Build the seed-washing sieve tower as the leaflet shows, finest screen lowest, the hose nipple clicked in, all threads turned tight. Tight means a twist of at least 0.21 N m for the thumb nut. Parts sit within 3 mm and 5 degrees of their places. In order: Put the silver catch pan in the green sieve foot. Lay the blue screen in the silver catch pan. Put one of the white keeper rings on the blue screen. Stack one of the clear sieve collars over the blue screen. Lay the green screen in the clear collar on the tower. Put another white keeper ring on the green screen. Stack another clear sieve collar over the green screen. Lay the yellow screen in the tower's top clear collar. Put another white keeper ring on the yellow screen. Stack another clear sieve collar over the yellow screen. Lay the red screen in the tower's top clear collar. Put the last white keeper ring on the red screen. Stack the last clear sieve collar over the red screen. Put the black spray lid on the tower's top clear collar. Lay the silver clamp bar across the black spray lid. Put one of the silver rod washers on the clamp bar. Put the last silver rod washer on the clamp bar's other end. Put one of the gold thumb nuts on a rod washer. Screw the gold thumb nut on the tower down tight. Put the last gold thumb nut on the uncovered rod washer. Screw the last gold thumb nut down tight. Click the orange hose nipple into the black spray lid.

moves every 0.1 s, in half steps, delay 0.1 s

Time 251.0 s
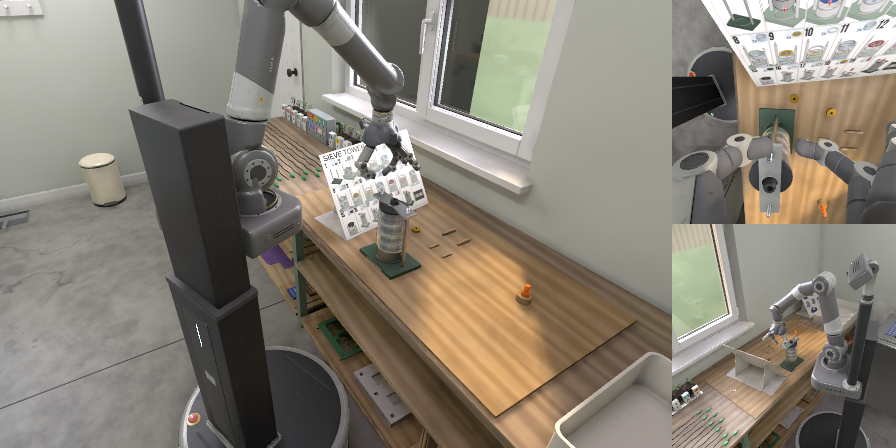C532 R533633529500600500586500550025t500475658i530624657m500523660r470625657e467504485

R479462620
R479464620
R480466621500502500500
R478470623
R478476623503502501500
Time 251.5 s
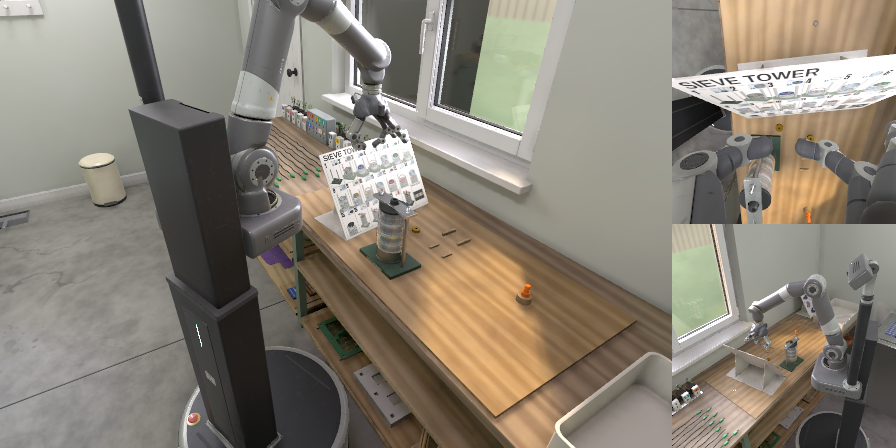C532 R526621565500600499587501549025t500475658i530624657m500523660r470625657e470507496

R477486624
R477496624
R480512624
R480528621
R482552606
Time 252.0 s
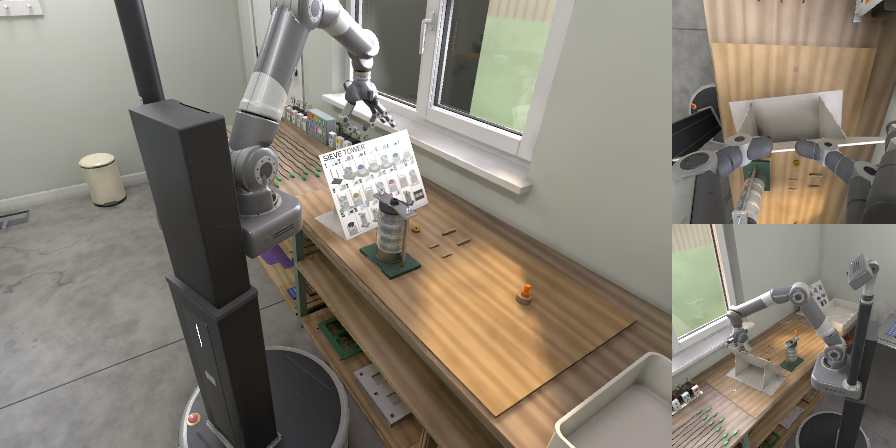C532 R520621600499600499587501549025t500475658i530624657m500523660r470625657e477517515

R483574590502502499500
R489596570e523562564
R494612552
R496622534
R496626519
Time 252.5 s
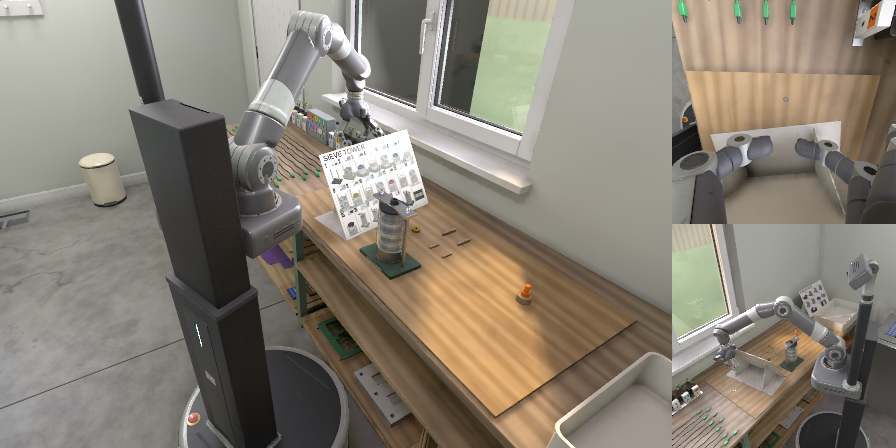C532 R517645621499600499588501548025t500475658i530624657m500523660r470625657e483534536

R500628507
R503626501
R503614498
R503598498
R503570498
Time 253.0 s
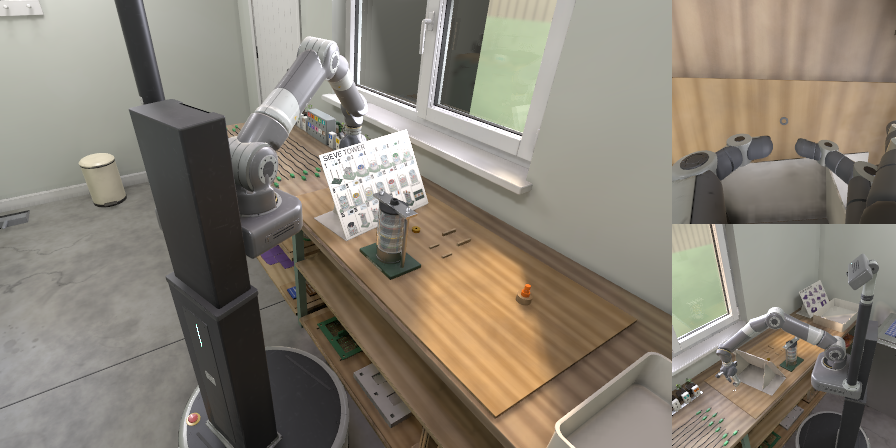C532 R516678623500600499588501548025t500475658i530624657m500523660r470625657e487551546

R501542497
R499516498
R499506498
hold
hold
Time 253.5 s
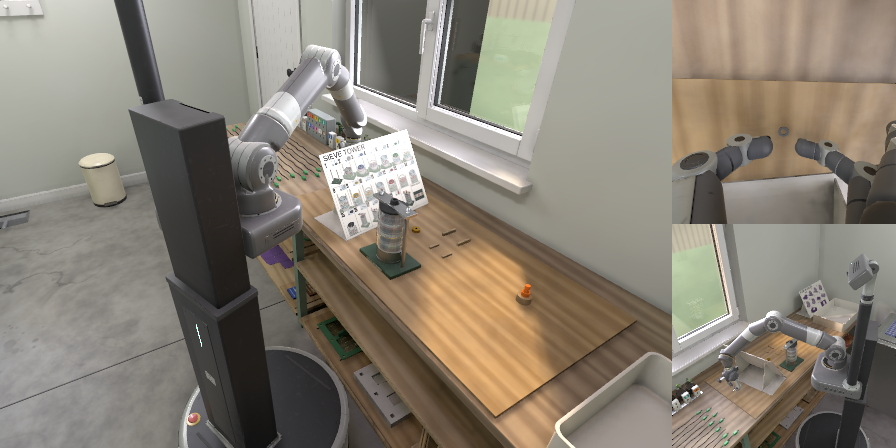C532 R516686623500600500588500548025t500475658i530624657m500523660r470625657e489557549

R502510499
R502522499
R502528499
R500526500
R499520498
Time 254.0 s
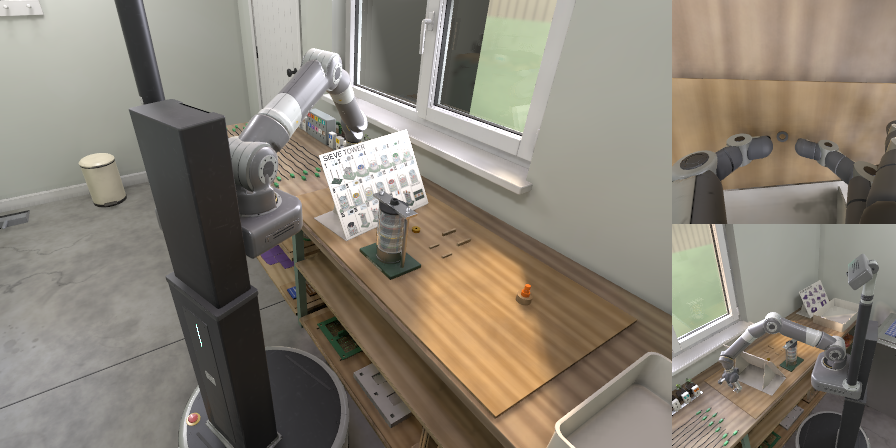C532 R517690622500600500588500548025t500475658i530624657m500523660r470625657e489559550

R500514500
R500506500
hold
Rt500499500
Rt500504500m500496500
Rt500505500m500495500
hold
